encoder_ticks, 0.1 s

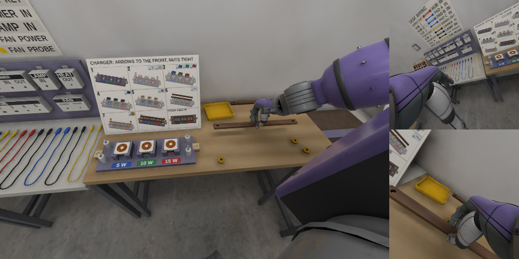R joints 30 112 -47 125 27 -34 100, 365 -462 83, 0 0 -100, 90 -45 0, 16, tips 15 32 124, 24 63 125, 6 63 125, -10 40 59. L joints 125 115 -46 138 112 -95 28, 240 360 378, 0 0 -100, -100 0 0, 96, tips 15 12 123, 21 -106 124, 4 -106 125, -13 -107 122. Torso joints 441. Base. Head -32 49. Camera 149 -41 502, 56 -35 -75, -53 -85 0
2392,3327,1511,3472,2359,1661,3186,16,15,32,124,24,63,125,6,63,125,-10,40,59,3476,3362,1529,3615,3326,968,2361,96,15,12,123,21,-106,124,4,-106,125,-13,-107,122,441,0,0,2048,1687,2602

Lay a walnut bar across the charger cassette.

2335,3245,1672,3509,2439,1514,3114,2,17,54,116,22,50,121,6,52,120,-10,41,57,3476,3362,1529,3615,3327,968,2361,96,15,12,123,21,-106,124,4,-106,125,-13,-107,122,440,0,0,2048,1688,2601
